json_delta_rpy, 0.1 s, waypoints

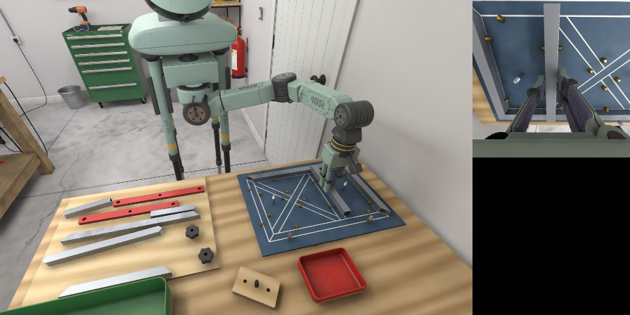R 683 345 907, 0 0 -100, -7 -100 0, 19. Base. Camera 1090 -78 1428, -75 21 -63, 28 96 -2

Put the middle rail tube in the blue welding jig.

{"arm": {"position": {"x": -1.5, "y": -0.6, "z": -8.8}, "rotation": {"roll": 0.0, "pitch": -0.1, "yaw": 0.0}, "grip": 0.00}, "base": {"forward": -0.3, "left": -0.2, "turn_left": 0.0}}
